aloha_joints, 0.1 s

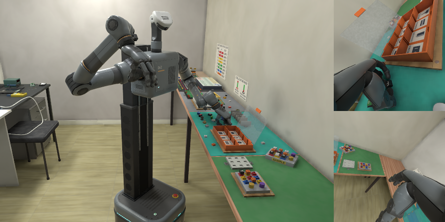R joints -30 76 76 128 98 -99 20, 351 -459 434, 0 0 -100, 100 0 0, 96, tips 17 -13 122, 29 106 123, 6 107 125, -18 107 121. L joints -25 58 -27 132 -6 -59 59, 391 298 0, 3 15 -99, -100 -6 -4, 13, tips 17 -26 107, 26 -67 108, 6 -44 75, -13 -40 67. Torso joints 682. Base. Camera 981 -1148 644, -56 76 -34, 80 60 2
[-0.440, 1.018, -0.464, 2.311, -0.111, -1.025, 1.026, 0.14, 0.017, -0.026, 0.107, 0.026, -0.067, 0.108, 0.006, -0.044, 0.075, -0.013, -0.040, 0.067, -0.518, 1.320, 1.323, 2.233, 1.705, -1.723, 0.352, 1.00, 0.017, -0.013, 0.122, 0.029, 0.106, 0.123, 0.006, 0.107, 0.125, -0.018, 0.107, 0.121, 0.682, 0.000, 0.000, 0.000]

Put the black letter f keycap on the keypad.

[-0.438, 1.019, -0.464, 2.307, -0.108, -1.024, 1.025, 0.11, 0.018, -0.029, 0.108, 0.025, -0.064, 0.109, 0.006, -0.044, 0.074, -0.013, -0.040, 0.066, -0.518, 1.323, 1.322, 2.232, 1.705, -1.722, 0.353, 1.00, 0.017, -0.013, 0.122, 0.029, 0.106, 0.124, 0.006, 0.107, 0.125, -0.018, 0.107, 0.121, 0.682, 0.000, 0.000, 0.000]
